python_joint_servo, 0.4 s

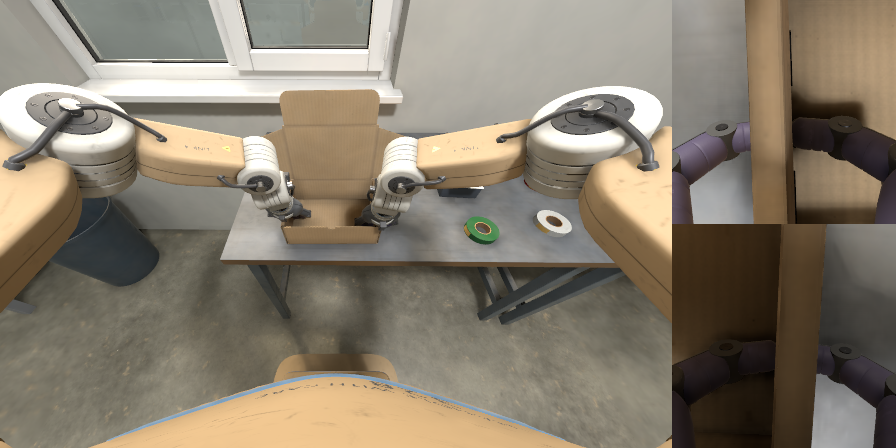R joints 96 3 -120 80 -58 -13 -103, 503 -112 13, 37 -2 -93, 1 -100 2, 4, tips 0 -10 130, 0 11 131. L joints 97 5 -123 79 -52 -15 -105, 533 132 15, 45 2 -89, 0 -100 -2, 5, tips 0 11 128, 0 -11 129. Torso joints 434. Base. Head 0 52. Camera 104 0 536, 61 0 -79, 0 -100 0
right.servo_j([1.676, 0.057, -2.090, 1.394, -1.005, -0.232, -1.795])
right.gripper.move(0.004)
right.move_thumb(0.000, -0.010, 0.130)
right.move_index(0.000, 0.011, 0.131)
left.servo_j([1.690, 0.089, -2.154, 1.371, -0.914, -0.270, -1.840])
left.gripper.move(0.005)
left.move_thumb(0.000, 0.011, 0.128)
left.move_index(0.000, -0.011, 0.129)
torso.move(0.434)
base.move(0.000, 0.000, 0.000)
head.move(-0.001, 0.907)

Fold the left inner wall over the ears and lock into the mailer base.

right.servo_j([1.640, 0.026, -2.116, 1.235, -0.944, -0.180, -1.895])
right.gripper.move(0.000)
right.move_thumb(0.000, 0.002, 0.121)
right.move_index(0.000, -0.009, 0.116)
left.servo_j([1.645, 0.043, -2.181, 1.185, -0.855, -0.193, -1.948])
left.gripper.move(0.000)
left.move_thumb(0.000, 0.009, 0.127)
left.move_index(0.000, -0.007, 0.127)
head.move(-0.001, 0.904)
